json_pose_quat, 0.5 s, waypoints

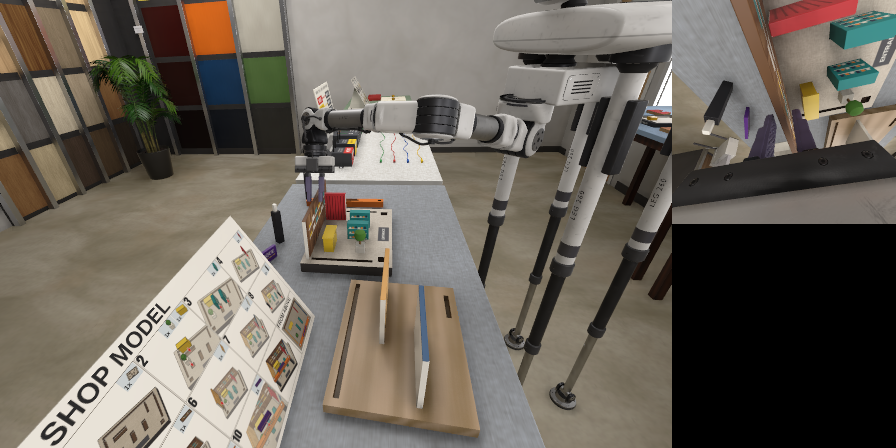R 822 -77 155, 12 34 -93, -94 34 0, 24. Base. Camera 909 786 549, -14 -86 -49, -98 19 -5
{"arm": {"position": [0.822, -0.077, 0.155], "rotation": [0.149, -0.566, 0.804, 0.105], "gripper": 0.024}, "base": [0.000, 0.000, 0.000]}

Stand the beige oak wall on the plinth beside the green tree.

{"arm": {"position": [0.799, 0.018, 0.199], "rotation": [0.125, -0.568, 0.813, 0.020], "gripper": 0.040}}
